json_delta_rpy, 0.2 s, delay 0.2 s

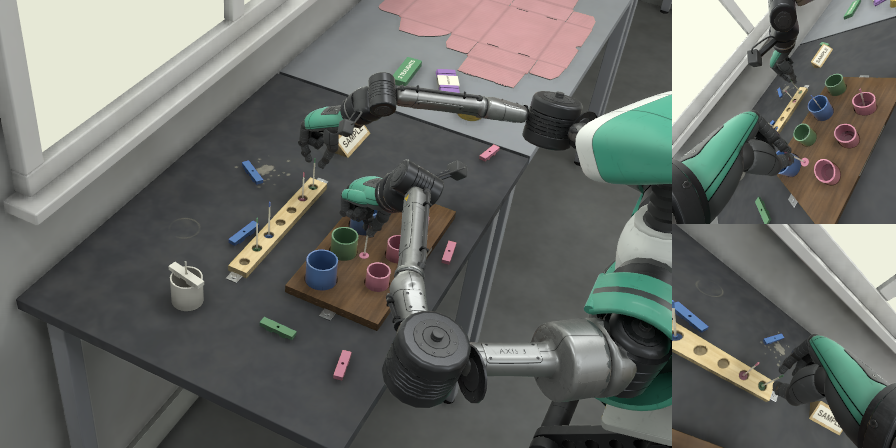R 752 -158 84, 8 0 -100, 100 -1 8, 5, tips 15 32 125, 15 61 126, 7 44 74, -9 41 66, -21 39 59. L 545 41 146, 9 -4 -100, -86 50 -10, 0, tips 15 -38 125, 16 -52 126, 6 -43 72, -10 -40 64, -21 -39 58. Base. Camera 88 1191 1191, 31 -70 -65, -89 -46 7

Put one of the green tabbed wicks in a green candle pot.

{"left": {"position": {"x": -2.7, "y": -0.3, "z": -3.1}}}
